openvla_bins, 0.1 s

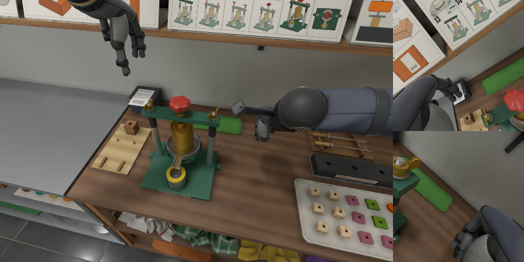R 175 19 533, 0 68 73, 12 -72 68, 0, tips 21 44 80, 18 48 125, 6 43 75, -10 40 66, -22 39 60. L -139 -154 405, 0 68 73, -12 72 -68, 63, tips 15 -8 125, 23 -86 126, 7 -86 126, -10 -40 66, -21 -39 59. Base. Camera 573, 0 -69 -73

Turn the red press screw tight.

done
